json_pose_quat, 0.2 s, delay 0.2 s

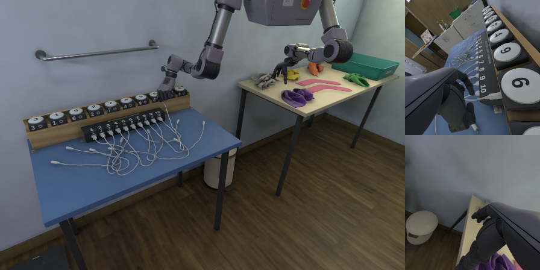R 190 -250 205, 0 0 -100, 100 0 0, 96, tips 15 -12 123, 26 105 124, 5 106 125, -16 106 122, -40 102 103. L 270 467 118, 2 -7 -100, 62 -78 7, 4, tips 10 -34 107, 22 -62 109, 5 -44 64, -12 -43 56, -28 -39 52. Base. Camera -964 769 695, 77 -34 -54, -38 -92 4
{"right": {"position": [0.190, -0.250, 0.205], "rotation": [0.000, -0.707, -0.707, 0.000], "gripper": 0.096, "thumb": [0.015, -0.012, 0.123], "index": [0.026, 0.105, 0.124], "middle": [0.005, 0.106, 0.125], "ring": [-0.016, 0.106, 0.122], "little": [-0.040, 0.102, 0.103]}, "left": {"position": [0.270, 0.467, 0.118], "rotation": [0.037, 0.944, 0.328, -0.001], "gripper": 0.004, "thumb": [0.010, -0.034, 0.107], "index": [0.022, -0.062, 0.109], "middle": [0.005, -0.044, 0.064], "ring": [-0.012, -0.043, 0.056], "little": [-0.028, -0.039, 0.052]}, "base": [0.000, 0.000, 0.000]}

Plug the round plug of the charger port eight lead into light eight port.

{"left": {"position": [0.228, 0.442, 0.105], "rotation": [0.036, 0.983, 0.182, -0.006], "gripper": 0.006, "thumb": [0.015, -0.031, 0.109], "index": [0.022, -0.061, 0.109], "middle": [0.005, -0.044, 0.073], "ring": [-0.012, -0.041, 0.065], "little": [-0.027, -0.038, 0.059]}}
